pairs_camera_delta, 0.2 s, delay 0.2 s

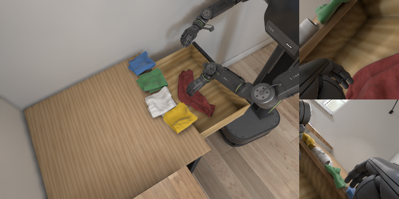R 221 -322 1206, -38 80 47, -50 25 -83, 34, tips 12 16 105, 18 62 105, 3 62 105, -10 63 102, -23 64 92. L 260 -53 1225, 9 48 87, 94 -33 8, 32, tips 13 -17 105, 18 -62 105, 3 -61 106, -11 -62 102, -23 -64 91. Base. Camera 1802, -9 -48 -87

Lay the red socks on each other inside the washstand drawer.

R: position x=+0 y=+0 z=+0 grip=+1 thumb thumb_x=+0 thumb_y=+0 thumb_z=+0 index index_x=+0 index_y=+0 index_z=+0 middle middle_x=+0 middle_y=-1 middle_z=+0 ring ring_x=+0 ring_y=+0 ring_z=+0 little little_x=+0 little_y=-1 little_z=+0 | L: position x=+0 y=+3 z=+8 rotation rx=-0.4 ry=-0.9 rz=+0.5 grip=-1 thumb thumb_x=+0 thumb_y=+0 thumb_z=+0 index index_x=+0 index_y=-1 index_z=+0 middle middle_x=+0 middle_y=+0 middle_z=+0 ring ring_x=+0 ring_y=+0 ring_z=+0 little little_x=+0 little_y=+0 little_z=+0 | base forward=+0 left=+0 turn_left=+0.0
